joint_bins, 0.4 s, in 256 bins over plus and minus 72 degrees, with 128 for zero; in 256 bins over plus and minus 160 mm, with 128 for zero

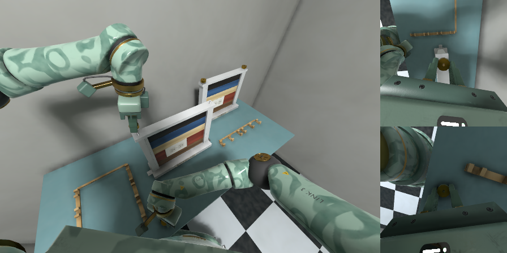R joints 62 -7 -110 93 -139 85 -78, 191 113 17, -21 7 -97, 34 94 0, 27. L joints 103 45 -85 118 -134 140 133, 391 218 334, -8 21 -97, 92 40 1, 27. Torso joints 349. Base. Camera 141 9 625, 67 8 -74, 12 -99 0

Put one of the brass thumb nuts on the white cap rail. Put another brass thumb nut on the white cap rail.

128 128 128 128 128 128 128 46 126 128 128 128 128 127 130 47 128 128 128 128
